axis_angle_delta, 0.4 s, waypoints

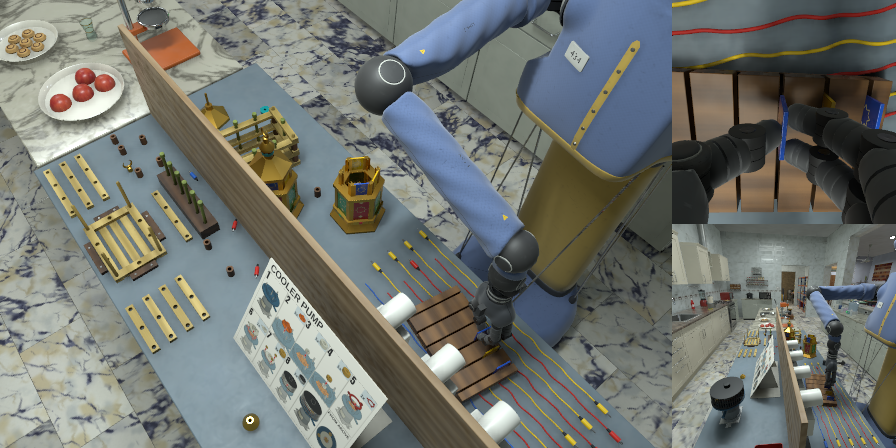R 568 255 890, 0 6 -100, 9 99 6, 0, tips 0 -12 176, 15 10 178, -15 9 179. Base. Camera 1185 537 2202, -30 -47 -83, -85 53 0

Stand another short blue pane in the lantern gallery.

position: 0.0 -0.2 1.1; thumb: 0.0 1.0 -0.4; index: 0.0 -0.8 -0.3; middle: 0.0 -0.9 -0.4
base: 0.0 0.0 0.0
